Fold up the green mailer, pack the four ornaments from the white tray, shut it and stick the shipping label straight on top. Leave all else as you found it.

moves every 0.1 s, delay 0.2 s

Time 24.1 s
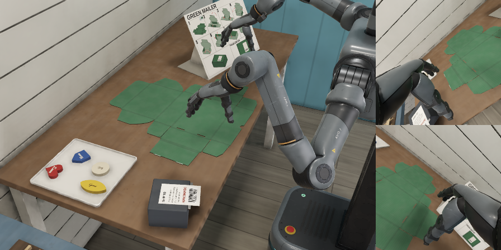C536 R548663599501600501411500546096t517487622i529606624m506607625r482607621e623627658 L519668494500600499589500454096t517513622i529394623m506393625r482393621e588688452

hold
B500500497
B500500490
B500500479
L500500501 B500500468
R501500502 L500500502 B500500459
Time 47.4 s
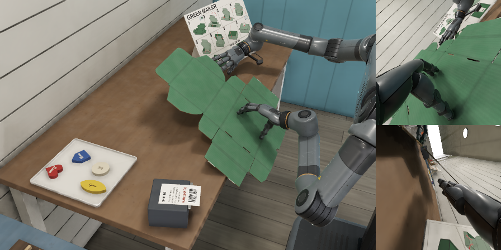C536 R534712634428569493466455417028t559603574i533642597m506653601r478645597e654679623 L562718549445580524553556437096t517513622i529394623m506393625r482393621e587702433

R475500462500492500500e474500491
R476500462500493500500e475500490
R479500468500494499500
R484499476500495500500
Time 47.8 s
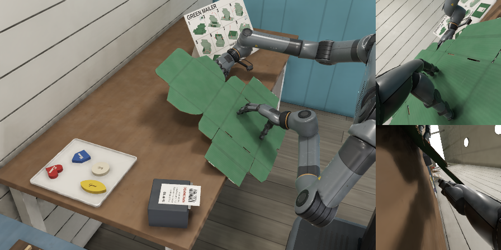C536 R523713617429569485476455414028t558603574i533642597m506653601r478645597e644679620 L562718549445580524553556437096t517513622i529394623m506393625r482393621e587702433

R491500486500497500500 L498500501498500494500
L495500502495500487500e491497506
L494499502493500484500
L494500502493500484500t500499500
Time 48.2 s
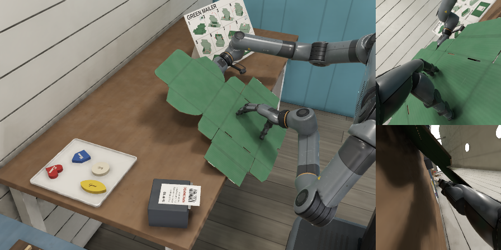C536 R517713608430569480481456413028t558603574i533642597m506653601r478645597e636679616 L561718549450584522557551436096t517513622i529394623m506393625r482393621e587702434

L494501502493500483500m500499500
L494502502492500483500
L494503502492500483500
R500499499 L493504503492499482500
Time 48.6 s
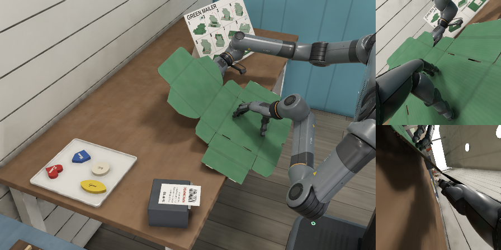C536 R517713608430569480481456413028t558603574i533642597m506652602r478645597e636679616 L560717550472595514566529431096t517513622i529394623m506394624r482393621e582701438

R505495492500498499500 L494507503491499481500m500498500
R511489483500495497500i500501499 L494508502492500482500
R516484476499493493500 L497506501494500488500m500497500
R520482472499492489500t501500500 L499506500496500494500
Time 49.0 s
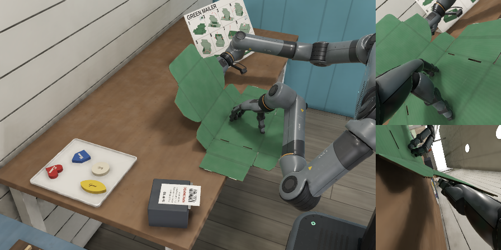C536 R519712606431570479482456412028t558603574i533642597m506653601r478645597e637680617 L559718550497600503571504429096t517513621i529394623m506394624r482393621e578700444

R521485476498494487500 Le498498501
R521490482496496485500t500501500 Lm500496501
R521493486495498485500t501500500e508489509
R522495487495498485500e508489509
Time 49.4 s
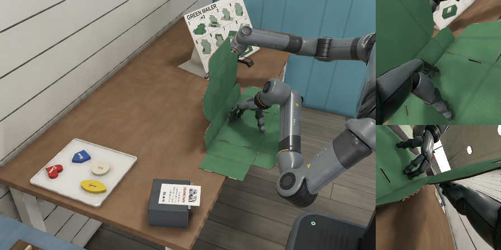C536 R528705595446579471483456412028t557603574i533643596m506653601r478645597e641676620 L558718551502600500570499429096t517513622i529394623m506394624r482393621e577698447

R525497488495499485500t497501500 Lm500496501
R529500488496500484500t498501500 Lm500496501
R528502490497500486500t502499500 Lm500495501
R523502491497500489500
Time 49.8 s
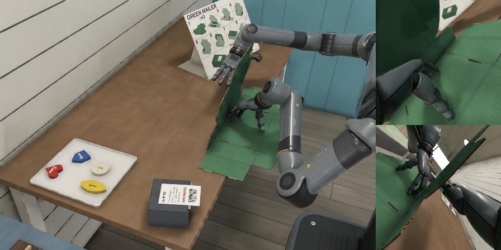C536 R539703589466587465474455415027t555604574i533643596m506653601r478645597e645672624 L558718551502600501570499429096t517513622i529394623m506394624r482393621e576698447

R513502495498499493500t502499499 L499509500
R504502499t503499499 Lm500495500
Lm500495500
Rt504499500
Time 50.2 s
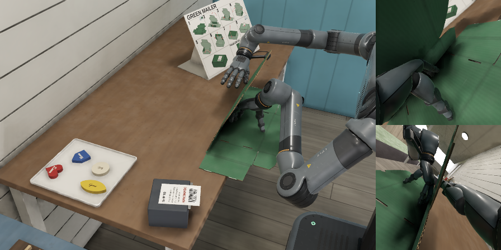C536 R549704585478590462467457416027t554604574i533643596m506653601r478645597e651670627 L559718550502600501571499429096t517513622i529394623m506394625r482394621e576698447

R498501501500500501500
R488500505501500505500
R475500509502500511500t506498500
R467501512503500515500t505498500e482504493
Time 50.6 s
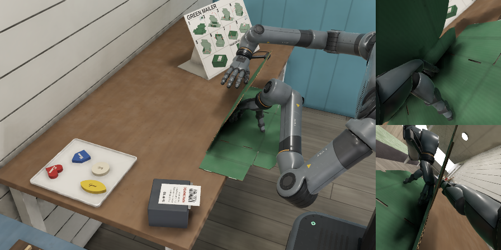C536 R548704585477590462468456416027t556604574i533643596m506653601r478645597e651670627 L559718550502600501571499429096t517513622i529394623m506393625r482394621e576698447

R464502514504500517500 Lm500495499
R467504516505501517500 Lm500494499
R472507517506502518500
R474512521505503518500
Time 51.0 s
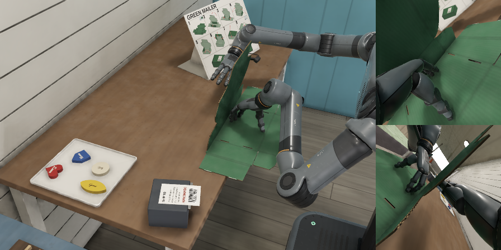C536 R534704591458584466478454414029t560603574i533643596m506653601r478645597e644673623 L559718550502600501571499429096t517513622i529394623m506393625r482393621e576698447

R474516525504505516500t501500500
R477518526503507513500
R481517526502508509500t499500500
R488512519501505505500t500500501 Lm500494500
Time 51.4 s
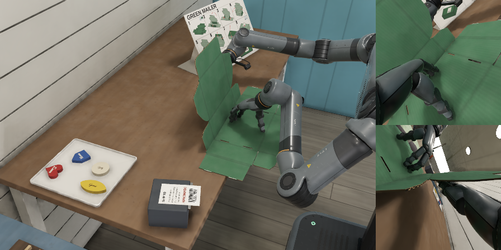C536 R522708600437573475484456412029t561602574i533643596m506653601r478645597e639678619 L559718550502600501571499429096t517513622i529394623m506393624r482393621e576698447

R495505508500502502500t498501500
hold
R499501501t499500500
L498508500t499495502i500502501m500498500r500502500
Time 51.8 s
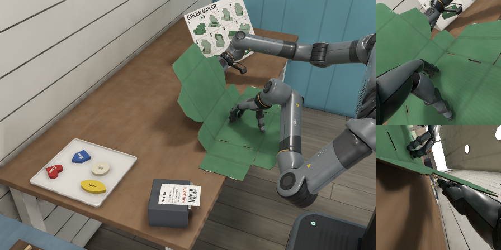C536 R518712606431569479482455412029t560603574i533643596m506653601r478645597e636680616 L559718550502600501570499429096t517513622i529394623m506393624r482393621e576698447

Rt499500500 L497496499t499489502i499507501m500507500r501507500
L496482496t500486501i499511501m500512500r501512500
L488479484t500490500i499512500m500512500r501511500
R500499499 L480487466500501500500t500497500i500505500m500510500r500505500
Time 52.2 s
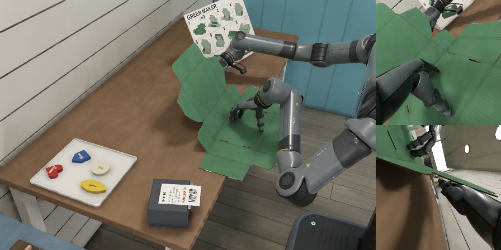C536 R518712606431569479482455412029t559603574i533643596m506653601r478645597e637680616 L558716550503600499570497429091t517505624i529399625m506396625r482398621e576698447

L475496456t500499500i500504500m500505500r500505500
L473500455t500495500m500501500
L472501456499501501500t500499500i500501500m500501500r500501500
L473501457i500501500m500501500r500501500
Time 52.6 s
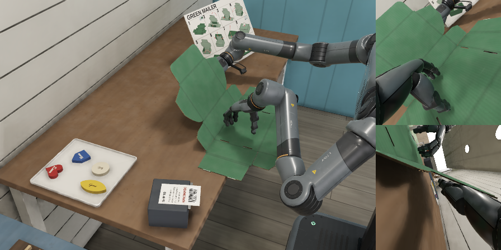C536 R517712606431569479482455412028t558603574i533643596m506653601r478645597e636680616 L549711535504600499570497428074t517499624i528408625m506408624r483407621e577695436

R501500500 L474501457500501501500
R501500500 L474500456500501501500m500501500
L474500456
L473501457500501501500
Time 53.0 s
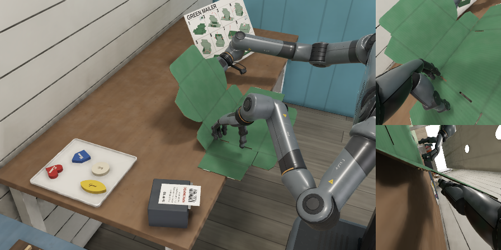C536 R518712606431569479482455412028t558603574i533643596m506653601r478645597e636680616 L537712516503600499568498427073t517498624i528409625m506408624r483409621e582690419

L475503461
L480505466499501501500
L487509478
L494514490
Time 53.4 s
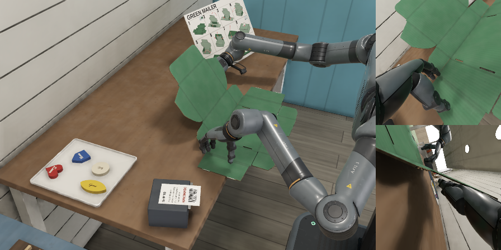C536 R518712606431569479482455412028t558603574i533643596m506653601r478645597e637680616 L527712498501600499567498426072t517498624i528409625m506409624r483409621e589683407

L498517498
L500517500
L501511500500500500500
hold
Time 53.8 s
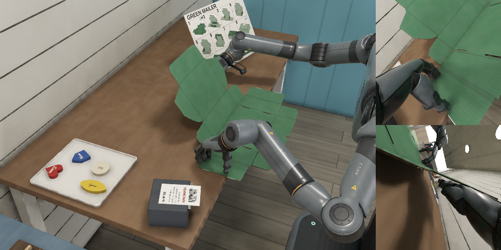C536 R518712606431569479482455412028t558603574i533643596m506653601r478645597e637680616 L524718494501600499567499425072t517498624i528409625m506410624r483409621e592682405

L501510499m500499501
hold
R500500500
R510496496500501498500e515498509 Lm500498501
R523490490500501496500e530497516 Lt500499500
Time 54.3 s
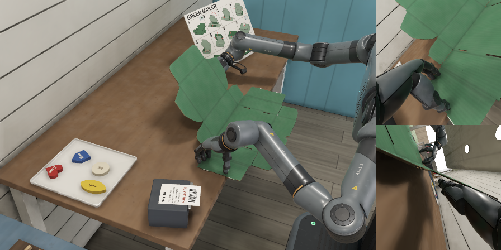C536 R518712606431569479482455412028t558603574i533643596m506653601r478645597e637680616 L524718495500600499567500425072t517498624i528409625m506410624r483409621e592683405

R528486482499498492500e528493516 Lm500497502
R526484474497495488500e516488513
R523486474495495484500t499501500 Lt501499500
R522490479494496483500t501500500
